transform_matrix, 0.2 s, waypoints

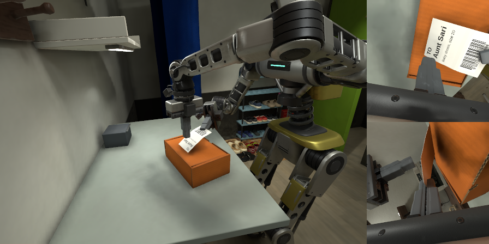R 412 6 134, 63 75 -21, -25 -6 -97, 0. L 492 60 150, 0 0 -100, -97 -24 0, 0. Base. Camera 617 600 412, -20 -91 -36, -97 24 -7
right matrix: 0.735 -0.250 0.630 0.412 -0.661 -0.060 0.748 0.006 -0.149 -0.966 -0.209 0.134; gripper: 0.000
left matrix: 0.235 -0.972 -0.001 0.492 -0.972 -0.235 -0.001 0.060 0.001 0.001 -1.000 0.150; gripper: 0.000
base: 0.000 0.000 0.000

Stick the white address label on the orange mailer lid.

right matrix: 0.736 -0.249 0.630 0.412 -0.661 -0.060 0.748 0.006 -0.149 -0.967 -0.208 0.114
left matrix: 0.235 -0.972 0.000 0.494 -0.972 -0.235 -0.002 0.046 0.002 0.000 -1.000 0.132
